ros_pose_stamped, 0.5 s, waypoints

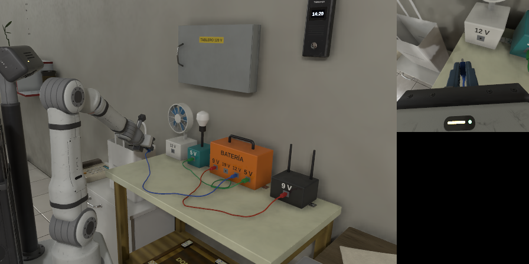R 424 362 82, 59 56 -58, 70 -72 1, 11. Camera -4 -980 551, 43 86 -27, 90 -44 2
pose: {position: {x: 0.4239, y: 0.3624, z: 0.0823}, orientation: {x: -0.821, y: -0.337, z: -0.429, w: 0.168}}
gripper: {position: 0.0107}

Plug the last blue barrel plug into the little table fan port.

pose: {position: {x: 0.4851, y: 0.3824, z: 0.0682}, orientation: {x: -0.883, y: -0.193, z: -0.419, w: 0.086}}
gripper: {position: 0.0000}
